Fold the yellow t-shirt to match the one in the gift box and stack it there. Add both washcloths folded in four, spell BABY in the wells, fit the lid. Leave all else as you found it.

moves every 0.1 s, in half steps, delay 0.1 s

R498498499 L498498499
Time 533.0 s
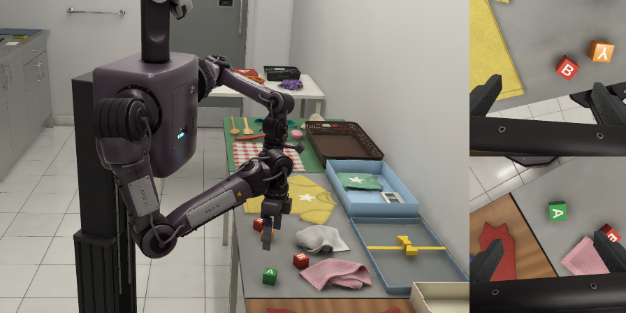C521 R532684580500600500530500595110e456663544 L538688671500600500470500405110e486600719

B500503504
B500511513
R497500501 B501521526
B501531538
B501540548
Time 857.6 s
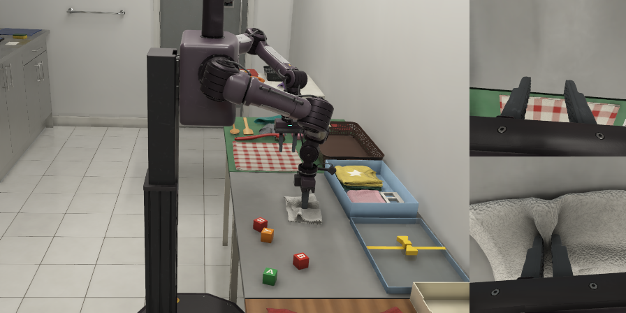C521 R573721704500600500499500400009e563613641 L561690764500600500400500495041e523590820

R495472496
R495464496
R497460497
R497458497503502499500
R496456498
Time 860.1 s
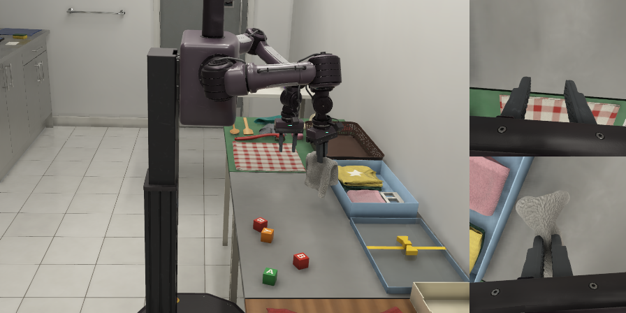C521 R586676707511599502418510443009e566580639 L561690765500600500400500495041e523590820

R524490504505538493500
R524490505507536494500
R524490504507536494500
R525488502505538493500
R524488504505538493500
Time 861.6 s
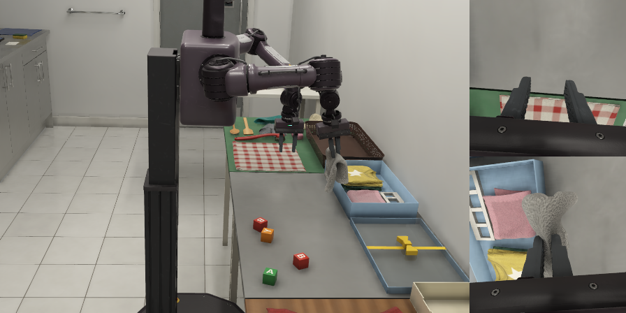C521 R598672710521598501402521494009e566582641 L561690765500600500400500495041e523591820

hold
hold
hold
hold
hold
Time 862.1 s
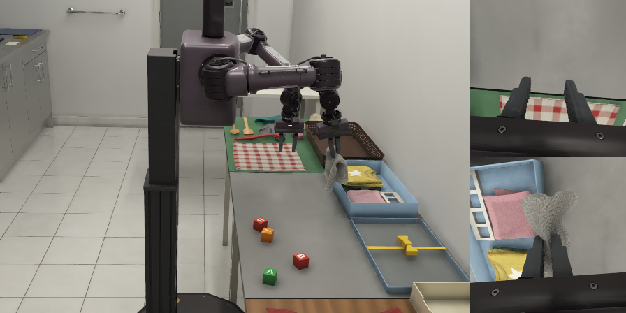C521 R598672710521598501402521494009e566582641 L561690765500600500400500495041e523591820

hold
hold
hold
hold
hold
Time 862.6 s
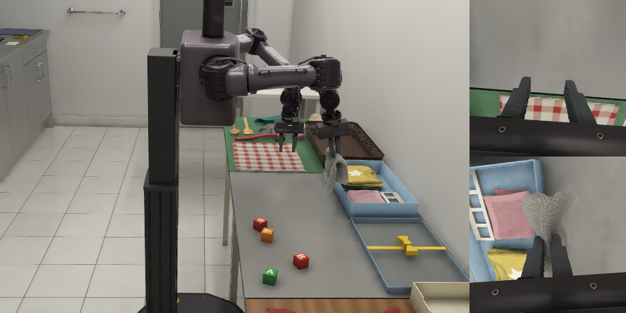C521 R598672710521598501402521494009e566582641 L561690765500600500400500495041e523591820

hold
hold
hold
hold
hold
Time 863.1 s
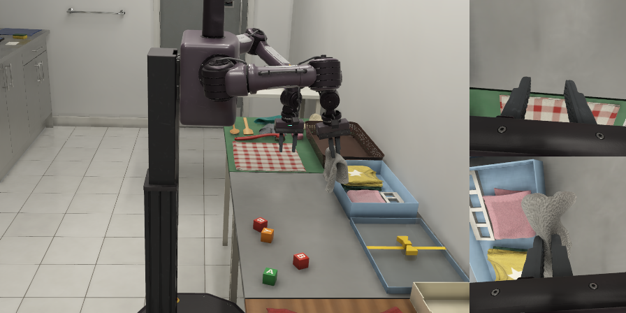C521 R598672710521598501402521494009e566582641 L561690765500600500400500495041e523591820

R522496500501502492500
R544494503502502484500
R552494504501502481500e499494517
R554494505501502481500
R554492505502500479500
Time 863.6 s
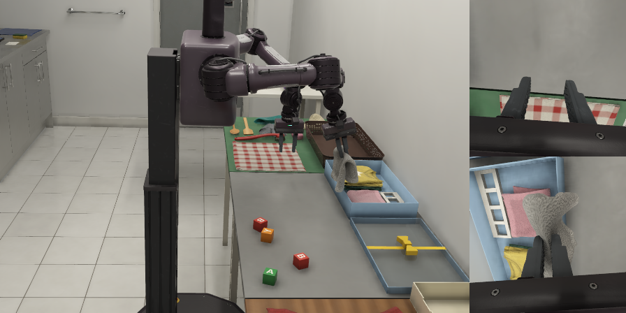C521 R609671711533595501406533495009e566581643 L561690765500600500400500495041e523591820

R552492504502500479500
R552492504502500479500
R552492504501500481500
R552492504501500481500
R552494504502500479500
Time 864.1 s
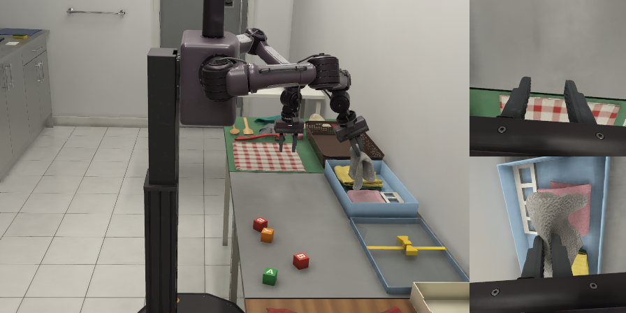C521 R623670713547588502412547495009e566582645 L561690764500600500400500495041e523591820

R552504506503500482500e502512522
R552512506502500486500e498516525
R552516506501500487500e499522530
R552516504501500487500
R553516507502500486500
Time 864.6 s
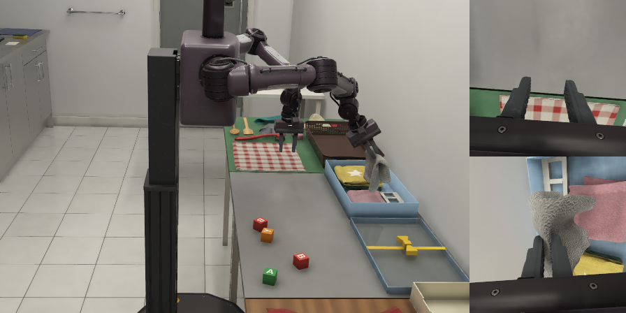C521 R639673715559581503419559496009e566586652 L561690765500600500400500495041e523591820

R552516506502500486500
R552516506501500487500
R550518505501500487500
R535524504502500490500
R522530500501500492500
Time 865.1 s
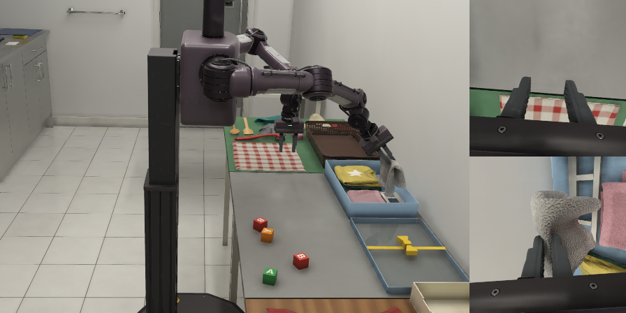C521 R653679717567574503426567497009e564595661 L561690765500600500400500495041e523591820

R516532498501500492500
R512532498
R493526497
R469520496500500500500
R459518494501500503500
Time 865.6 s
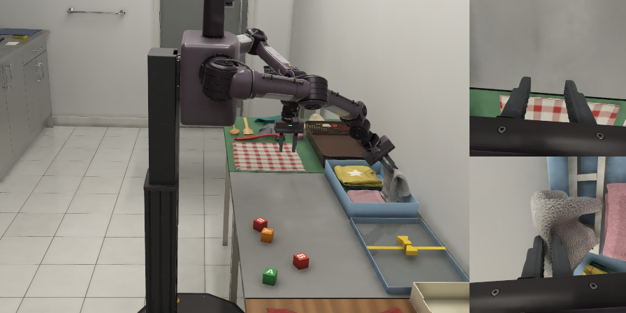C521 R655687717569572503428569497009e563602664 L561690765500600500400500495041e523591820

R459518494500500504500
R461518495500500504500
R461518495500500504500
R460518497498500504500
R461520495498500504500
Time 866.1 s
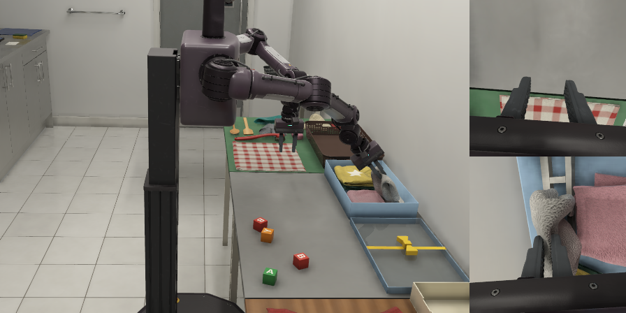C521 R643693717565576503424565496009e564602658 L561690764500600500400500495041e523591820

R461520495500500504500
R463518496500500504500
R463518496500500504500
R466520495500500504500
R467522495500498504500
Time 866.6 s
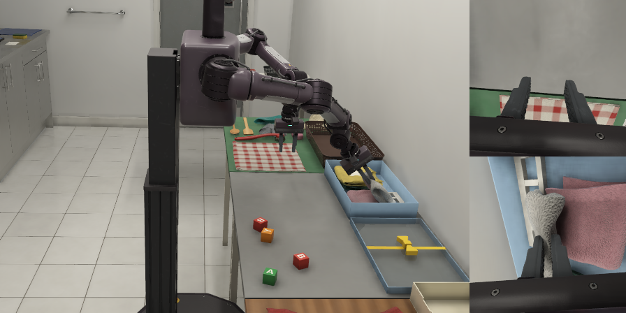C521 R635698716562578503422563496009e564603655 L561690765500600500400500495041e523591820

R471522497
R474524496498500504500
R476524496
R479520498501500503500
R484518498501500503500
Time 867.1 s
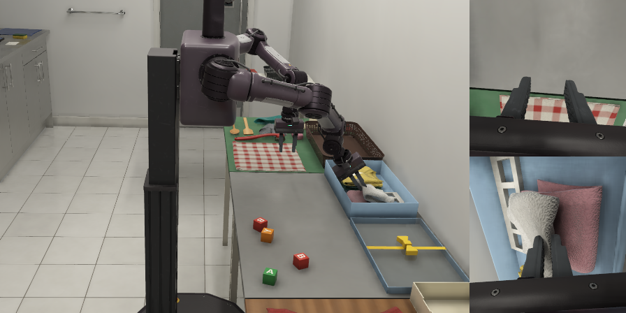C521 R628705716560580503420560496009e564606654 L561690765500600500400500495041e523591820

R486518497500500504500
R486516497
R490508498
hold
hold
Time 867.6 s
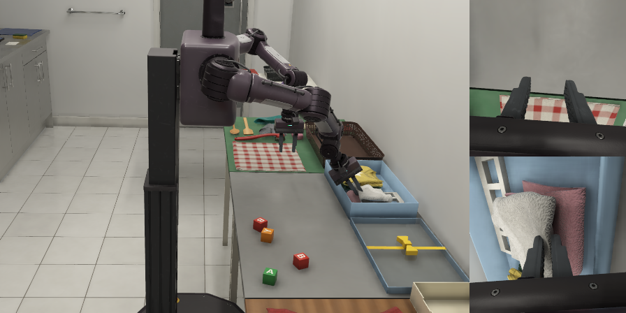C521 R625709716559581503419559496009e563609654 L561690765500600500400500495041e523591820

hold
hold
R498498495
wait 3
R493496497500500511500
R490496498498500521500
